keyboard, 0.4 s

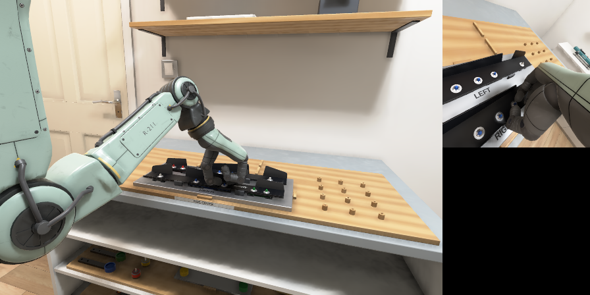R 15 275 605, -4 100 3, 98 4 18, 2, tips 22 40 129, 24 70 131, 8 52 90, -13 49 80. Base. Camera 312, 1 27 96, 100 -3 0

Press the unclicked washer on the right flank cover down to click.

> f8 x2 thumb 0 2 -1 index 0 -2 0
